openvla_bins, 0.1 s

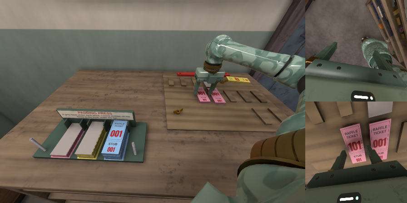R 251 -47 578, 1 75 66, 100 1 -1, 62. L -436 361 85, 0 75 66, 80 -40 45, 110. Base. Head -37 41. Camera 385, 0 -75 -66

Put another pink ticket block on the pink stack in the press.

128 130 130 128 128 128 143 128 128 128 128 128 128 255 128 128 128 128 128
